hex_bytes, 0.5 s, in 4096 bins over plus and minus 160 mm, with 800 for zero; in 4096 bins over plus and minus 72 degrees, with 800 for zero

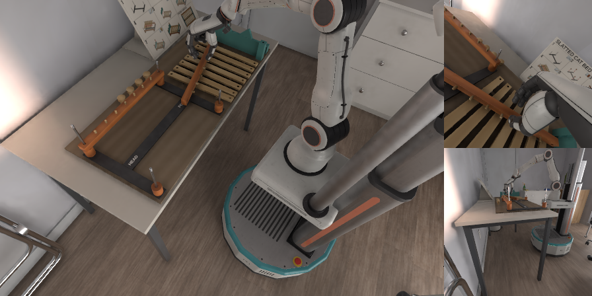R -31 745 955, 0 100 -1, -96 0 27, 33, tips 21 39 176, 34 93 178, 9 93 178, -14 57 94, -31 55 85. Base. Camera 1617, 7 84 54, 100 -8 0

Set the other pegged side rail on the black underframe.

7F47F78248007FD7F3C2B800800800800800800800800800800800800800800800800800800
